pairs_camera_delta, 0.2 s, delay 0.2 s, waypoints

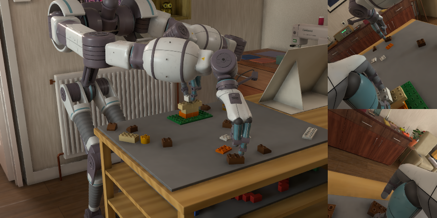R 224 110 1173, 2 95 32, 9 32 -94, 23, tips 21 28 153, 22 88 154, 9 54 93. L 103 -55 1545, 4 95 30, -54 -24 81, 13, tips 21 -35 153, 24 -80 155, 9 -56 79. Base. Camera 546, -2 -95 -32

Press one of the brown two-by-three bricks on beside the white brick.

R: position x=+0 y=+4 z=+1 rotation rx=+0.0 ry=-0.4 rz=+0.1 grip=+1 thumb thumb_x=+0 thumb_y=+0 thumb_z=+0 index index_x=-1 index_y=+1 index_z=+0 middle middle_x=+0 middle_y=+0 middle_z=+0 | L: position x=+0 y=+0 z=+0 rotation rx=-0.1 ry=-2.0 rz=-0.6 grip=-13 thumb thumb_x=+5 thumb_y=-25 thumb_z=-8 index index_x=+3 index_y=+23 index_z=-8 middle middle_x=+0 middle_y=+0 middle_z=+0 | base forward=+0 left=+0 turn_left=+0.0
